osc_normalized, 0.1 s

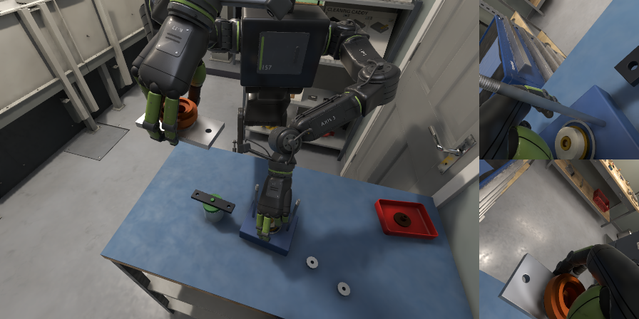R 621 -243 409, -7 -15 -99, 92 -39 -1, 53, tips 14 12 124, 25 80 126, 6 80 125, -10 43 56, -22 42 51. L 609 -58 71, 7 18 -98, -92 39 0, 86, tips 15 4 125, 24 -97 125, 6 -97 126, -10 -40 66, -22 -40 59. Base. Camera 908 -154 639, -67 2 -74, 0 100 2

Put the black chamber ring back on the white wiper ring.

[0.002, -0.001, -0.001, 0.000, 0.000, 0.000, 0.20, 0.006, 0.006, -0.001, 0.000, 0.000, 0.000, 0.000, 0.000, 0.000, 0.000, 0.000, 0.000, 0.000, 0.000, 0.000, -0.062, 0.021, 0.031, 0.000, 0.000, 0.000, -0.79, 0.000, 0.000, 0.000, 0.000, 0.000, 0.000, 0.000, 0.000, 0.000, 0.000, 0.000, 0.000, 0.000, 0.000, 0.000, 0.000, 0.000, 0.000]
